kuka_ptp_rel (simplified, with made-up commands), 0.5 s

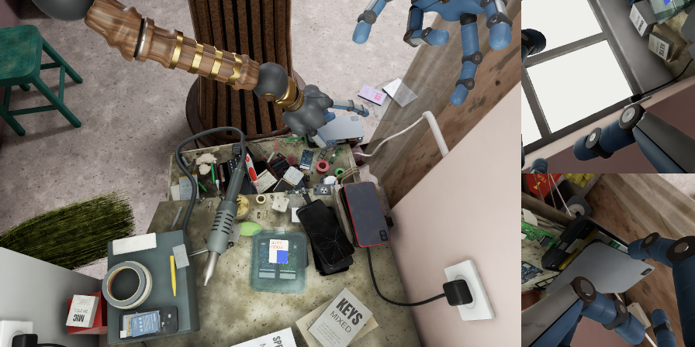R joints 17 55 -119 82 63 -26 -13, 497 203 841, -1 58 -81, -1 81 58, 51, tips 0 34 122, 45 -1 180, 1 104 181, -46 1 180. L joints 76 1 -55 134 49 -82 -4, 650 240 1273, 79 -49 -37, -54 -25 -80, 84, tips 0 -34 132, 100 0 179, 0 -138 161, -99 0 179. Torso joints 586. Camera 1002 -25 1721, -40 3 -92, 10 99 -1

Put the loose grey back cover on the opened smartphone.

R: PTP_REL {A1 -0.84, A2 -2.08, A3 0.13, A4 -3.00, A5 -1.40, A6 1.48, A7 -0.46}
L: GRIP(84.3)
